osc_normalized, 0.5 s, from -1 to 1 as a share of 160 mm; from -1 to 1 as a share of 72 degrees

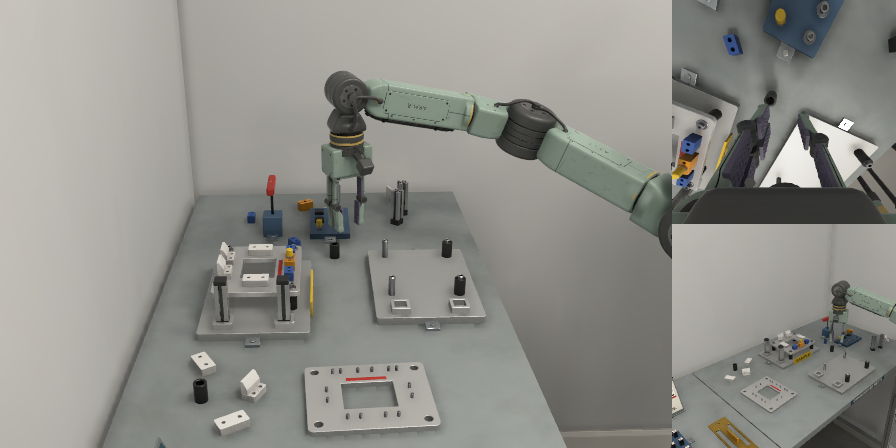R 837 -135 87, -1 0 -100, -86 -50 1, 36. Base. Camera 770 1215 669, 6 -91 -40, -100 -6 -1

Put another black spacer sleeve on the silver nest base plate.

[0.118, -0.007, -0.113, 0.000, 0.000, 0.000, 0.40, 0.000, 0.000, 0.000]
